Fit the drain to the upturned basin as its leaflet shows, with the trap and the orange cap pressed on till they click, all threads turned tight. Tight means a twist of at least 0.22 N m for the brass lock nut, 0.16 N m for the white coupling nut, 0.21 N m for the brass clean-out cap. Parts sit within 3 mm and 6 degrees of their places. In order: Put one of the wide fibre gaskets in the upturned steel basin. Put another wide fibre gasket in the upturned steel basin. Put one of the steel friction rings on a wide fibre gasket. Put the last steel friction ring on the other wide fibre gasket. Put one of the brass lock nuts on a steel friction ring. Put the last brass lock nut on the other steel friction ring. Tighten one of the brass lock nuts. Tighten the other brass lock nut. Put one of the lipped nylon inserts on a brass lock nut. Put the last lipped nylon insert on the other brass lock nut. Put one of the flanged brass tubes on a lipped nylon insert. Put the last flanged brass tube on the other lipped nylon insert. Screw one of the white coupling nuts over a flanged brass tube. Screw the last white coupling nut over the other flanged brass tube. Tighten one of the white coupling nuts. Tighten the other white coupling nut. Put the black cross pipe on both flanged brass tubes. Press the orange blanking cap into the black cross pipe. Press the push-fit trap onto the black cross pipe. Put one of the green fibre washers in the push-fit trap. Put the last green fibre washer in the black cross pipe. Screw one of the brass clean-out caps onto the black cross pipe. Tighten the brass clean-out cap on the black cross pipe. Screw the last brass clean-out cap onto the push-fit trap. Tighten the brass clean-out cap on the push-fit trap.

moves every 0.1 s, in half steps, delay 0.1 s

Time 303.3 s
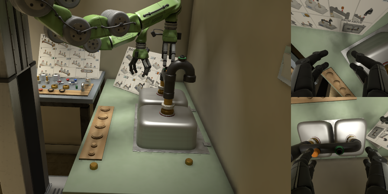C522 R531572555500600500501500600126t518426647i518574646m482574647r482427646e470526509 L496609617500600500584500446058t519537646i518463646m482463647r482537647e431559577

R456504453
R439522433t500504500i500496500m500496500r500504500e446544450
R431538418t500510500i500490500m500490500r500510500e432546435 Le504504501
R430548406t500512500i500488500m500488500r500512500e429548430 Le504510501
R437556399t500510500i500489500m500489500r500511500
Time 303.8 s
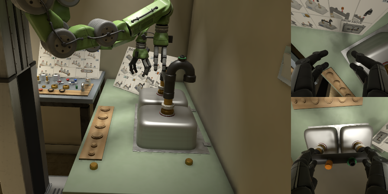C522 R518576542501600501501499600124t518430647i518570647m482570647r482431647e458536498 L497609617500600500584500446058t519537646i518463646m482463647r482537647e431559577

R449554399t500507500i500489500m500489500r500511500
R461558394498498501500t500506500i500489500m500489500r500511500
R470560391t500505500i500489500m500489500r500511500
R484560388t500506500i500489500m500489500r500511500
R495558386t500507500i500488500m500489500r500511500
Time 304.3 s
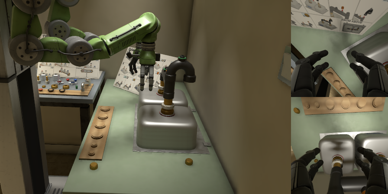C522 R505591515501600501500499600093t518444647i518553647m482552647r482448647e439551479 L496609617500600500584500446058t519537646i518463646m482463647r482537647e432560577

R503558388t500508500i500488500m500489500r500511500
R510560392t500508500i500488500m500489500r500512500e483522468 Le500502500
R515558402t500509500i500488500m500488500r500512500
R516552421t500509500i500488500m500488500r500512500
R511540449498498499500t500509500i500488500m500488500r500512500
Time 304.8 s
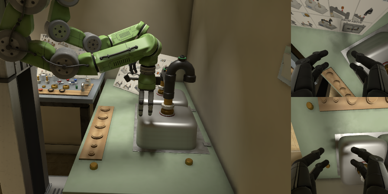C522 R506608485500600501500499600065t518455647i518536647m482536647r482464647e432558469 L496609616500600500584500446058t519537646i518463646m482463647r482537647e432560577

R506528475t500511500i500493500m500493500r500507500
R500514492t500512500i500494500m500494500r500506500
Rt500513500i500496500m500495500r500504500
Rt500502499i500496499m500496499r500504499
Rt500505498i500490497m500490497r500510497
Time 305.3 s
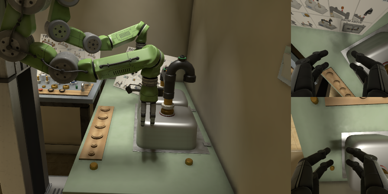C522 R508614478500600500499500600036t518472647i518524647m482524647r482476647e433561467 L496609616500600500584500446058t519537646i518463646m482463647r482537647e432560577

Rt500504500i500499500m500499500r500501500
Rt500505499i500497499m500497499r500503499
Rt500506499i500496499m500495499r500505499
R499500502t500501500i500503501m500503501r500497501
hold
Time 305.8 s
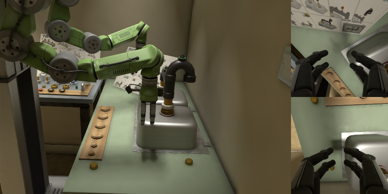C522 R508614478500600500499500600024t518478646i518518645m482518645r482482645e433561467 L496609616500600500584500446058t519537646i518463646m482463647r482537647e432560577

R498498499
hold
Rm500501500
B494500500
B482500500
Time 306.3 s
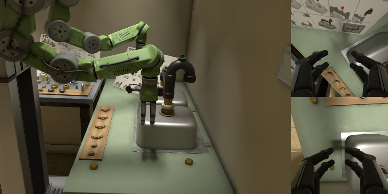C522 R508614479500600500499500600028t518478646i518522647m482522647r482478647e433561467 L496609616500600500584500446058t519537646i518463646m482463647r482537647e432560577

B467500500
B454500500
B446500500
B443500500
B445500499
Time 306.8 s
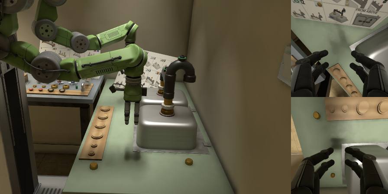C522 R489614478500600500499500600028t518478646i518522647m482522647r482478647e413561467 L477609616500600500584500446058t519537646i518463646m482463647r482537647e412560576

B453501499
B465501500
B480500500
hold
hold
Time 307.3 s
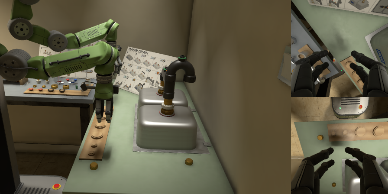C522 R465613478501600500499500600028t518478646i518522647m482522647r482478647e391561466 L454609616501600500584499446058t519537646i518463646m482463647r482537647e390560576

hold
hold
hold
hold
hold
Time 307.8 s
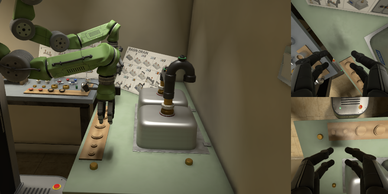C522 R467614477500600500499500600028t518478646i518522647m482522647r482478647e391561466 L456609615500600500584500446058t519537646i518463646m482463647r482537647e390560576

hold
hold
hold
R495508490
R490518476
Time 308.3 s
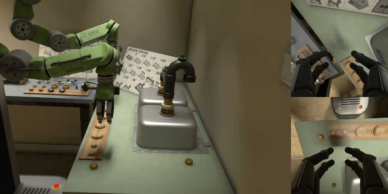C522 R467614477500600500499500600028t518478646i518522647m482522647r482478647e391561466 L455609615500600500584500446058t519537646i518463646m482463647r482537647e390560576

R486534458
R483552440
R478568427
R478574420
R478576427
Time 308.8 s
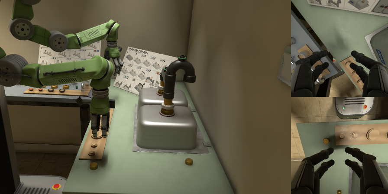C522 R463626465500600500499500600028t518478646i518522647m482522647r482478647e386566463 L455609615500600500584500446058t519537646i518463646m482463647r482537647e390560576

R482570442500498500500
R488552465
R494532486
R499514496499500498500
R498504499
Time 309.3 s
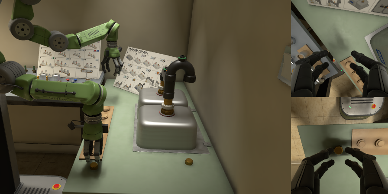C522 R459642452499600501498499600028t518478646i518522647m482522647r482478647e384571461 L455609615500600500584500446058t519537646i518463646m482463647r482537647e390560576

hold
hold
hold
R499506498
R497516497
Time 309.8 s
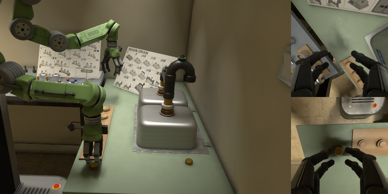C522 R459643452500600500498500600028t518478646i518522647m482522647r482478647e383571461 L455609615500600500584500446058t519537646i518463646m482463647r482537647e390560576

R495530496
R497536497t500502500i500497500m500497500r500503500
R498530499t500504500i500495500m500495500r500505500
R498520499t500504500i500495500m500495500r500505500
Rt500504500i500495500m500495500r500505500
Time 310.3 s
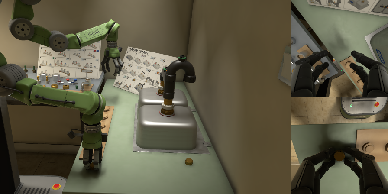C522 R459651452500600500498500600022t518481646i518519647m482519647r482481647e384573461 L455609615500600500584500446058t519537646i518463646m482463647r482537647e390560576

Rt500504500i500495500m500495500r500505500
Rt500504500i500495500m500495500r500505500
Rt500504501i500495500m500495500r500506500
Rt500504501i500495500m500495500r500506500
Rt500505500i500495500m500494500r500501500
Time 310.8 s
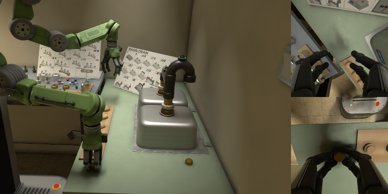C522 R459651452500600500498500600010t518486647i518512647m482513647r482487647e384573461 L455609615500600500584500446058t519537646i518463646m482463647r482537647e390560576

R498500499t500502499i500497499m500497499r500503499
Rt500505497i500493496m500492496r500508496
R498498499500498500500t500505497i500492496m500491496r500510496
R498490499500488500500m500492496
R500478500500476500500
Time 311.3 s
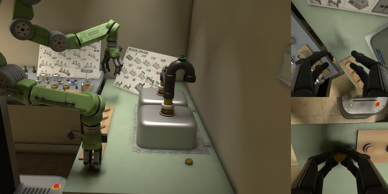C522 R459651452500600500496500600004t519489646i518509646m482510646r482489646e384573461 L455609615500600500584500446058t519537646i518463646m482463647r482537647e390560576

R502468509500464500500
R500462521500456500500
R504444537500452500500
R507426552500452500500t500505498i500492497m500493497r500509496
R508412563500452500500m500491497r500510496
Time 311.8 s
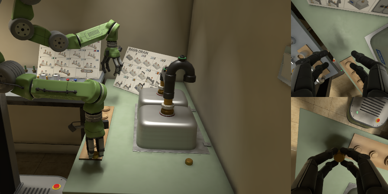C522 R460640458500600500460500591004t519489646i518509646m482509646r482490646e383571462 L455609615500600500584500446058t519537646i518463646m482463647r482537647e390560576

R507406567500452500500t500506498i500490496m500490496r500512495
R508410563499452502500
R507422554501452502500
R505444539502460501500
R501466523502470501500e509472505 Le500502500
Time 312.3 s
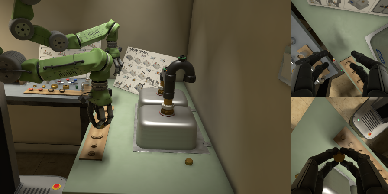C522 R463617474500600500424500565002t519491646i518509646m482509646r482490646e386562465 L455609615500600500584500446058t519537646i518463646m482463647r482537647e390560576

R499484510500484500500
R499494502500496500500
hold
hold
hold
B505500500
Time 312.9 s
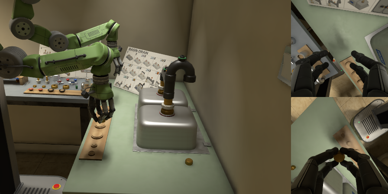C522 R463614476500600500418500557002t519491646i518509646m482509646r482490646e387559465 L455609615500600500584500446058t519537646i518463646m482463647r482537647e390561576

B515500500
B526500500
B536500500
Rt499504498i500493497m500493497r500509496 B544501500
Rt499502499i500494498m500495498r500508497 B549501500
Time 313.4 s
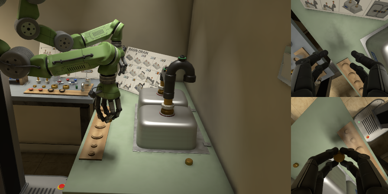C522 R472613476500600500418500557002t519491646i518509646m482509646r482490646e397559466 L464609616501600500584499446058t519537646i518463646m482463647r482537647e400561576

B551501500
B552500500
B550500500
B545500499
B539501499
